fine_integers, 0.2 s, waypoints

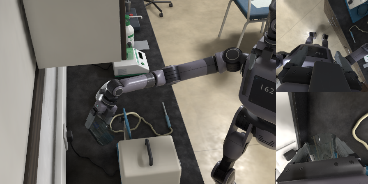R 597 -632 944, 48 -20 -86, -79 32 -52, 86. L 276 -46 1331, 0 0 -100, 0 -100 0, 94. Camera 1410 218 2161, -60 -45 -66, -60 80 0
59672,-63189,94357,-15465,23000,-6429,8598,27570,-4611,133052,31410,6,-2,9400

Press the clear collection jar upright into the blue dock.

59501,-63392,94671,-15455,23011,-6417,7598,27558,-4594,133054,31412,3,2,9400
